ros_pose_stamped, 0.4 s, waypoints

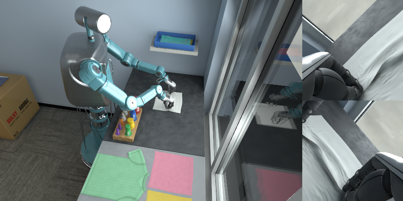R 562 -65 16, -1 0 -100, 100 -5 -1, 0, tips 16 36 125, 22 50 125, 6 50 125. L 613 110 16, 0 0 -100, -96 27 0, 0, tips 14 -45 124, 22 -48 125, 5 -48 125. Base. Camera 270 -1239 1193, 10 73 -68, 99 -11 2
right_pose: {position: {x: 0.5616, y: -0.0648, z: 0.0163}, orientation: {x: -0.724, y: -0.689, z: 0.002, w: 0.003}}
right_gripper: {position: 0.0000}
right_thumb: {thumb_x: 0.0157, thumb_y: 0.0360, thumb_z: 0.1255}
right_index: {index_x: 0.0215, index_y: 0.0496, index_z: 0.1255}
right_middle: {middle_x: 0.0056, middle_y: 0.0497, middle_z: 0.1254}
left_pose: {position: {x: 0.6125, y: 0.1102, z: 0.0157}, orientation: {x: 0.605, y: -0.796, z: 0.000, w: 0.001}}
left_gripper: {position: 0.0000}
left_thumb: {thumb_x: 0.0138, thumb_y: -0.0451, thumb_z: 0.1241}
left_index: {index_x: 0.0219, index_y: -0.0481, index_z: 0.1250}
left_middle: {middle_x: 0.0055, middle_y: -0.0482, middle_z: 0.1247}
base: {forward: 0.0000, left: 0.0000, turn_left: 0.000}

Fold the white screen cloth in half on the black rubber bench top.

right_pose: {position: {x: 0.5618, y: -0.0652, z: 0.0158}, orientation: {x: -0.724, y: -0.689, z: 0.002, w: 0.003}}
right_thumb: {thumb_x: 0.0186, thumb_y: 0.0678, thumb_z: 0.1115}
right_index: {index_x: 0.0185, index_y: 0.0297, index_z: 0.1157}
right_middle: {middle_x: 0.0053, middle_y: 0.0396, middle_z: 0.1196}
left_pose: {position: {x: 0.6114, y: 0.1099, z: 0.0220}, orientation: {x: 0.605, y: -0.796, z: 0.000, w: 0.001}}
left_gripper: {position: 0.0002}
left_thumb: {thumb_x: 0.0183, thumb_y: -0.0711, thumb_z: 0.1114}
left_index: {index_x: 0.0185, index_y: -0.0293, index_z: 0.1154}
left_middle: {middle_x: 0.0051, middle_y: -0.0401, middle_z: 0.1204}
base: {forward: 0.0001, left: 0.0002, turn_left: 0.000}
